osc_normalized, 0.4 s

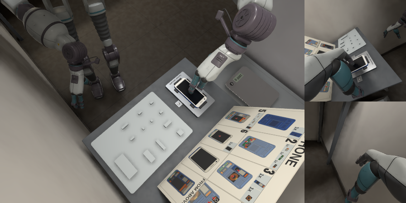R 336 -121 571, 0 1 -100, 82 -57 0, 119, tips 21 -14 152, 30 130 154, 6 130 155. L 606 357 890, -5 8 -100, -43 90 10, 63, tips 21 -2 153, 22 -117 155, 9 -54 92. Base. Camera 832 25 1482, -33 19 -93, 38 92 5

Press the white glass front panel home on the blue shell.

[0.000, 0.000, 0.000, 0.000, 0.000, 0.000, -1.00, 0.000, 0.000, 0.000, 0.000, 0.000, 0.000, 0.000, 0.000, 0.000, -0.399, 0.137, 0.421, -0.084, -0.061, 0.495, -0.16, 0.000, 0.000, 0.000, -0.007, 0.031, 0.002, 0.000, 0.000, 0.000, 0.000, 0.000, 0.000]
